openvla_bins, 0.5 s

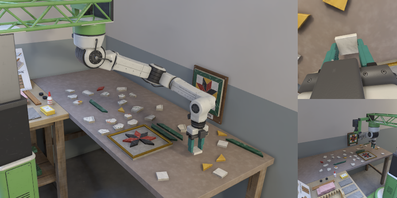R 227 239 1596, -4 92 40, -87 16 -46, 48. Base. Camera 897, 5 -92 -40

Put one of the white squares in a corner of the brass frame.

45 102 151 128 121 125 103 128 128 128
